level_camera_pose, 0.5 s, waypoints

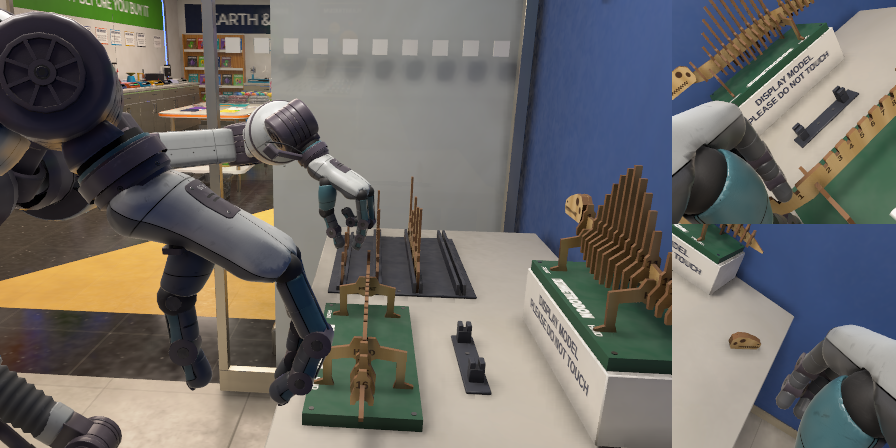R -74 240 404, 0 100 -1, 100 0 -7, 50, tips 22 23 153, 30 93 155, 6 94 154. L 29 332 1043, 7 100 -3, -93 8 36, 5, tips 21 -40 153, 24 -76 155, 9 -54 93. Base. Camera 489, 0 28 96, 100 -1 0
R482560351500600499600500493050t500500500i500500500m500500500 L507583511507600497407508536005t500500500i500500500m500500500 B500500500

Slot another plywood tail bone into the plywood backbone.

L506592548506600501401506489004
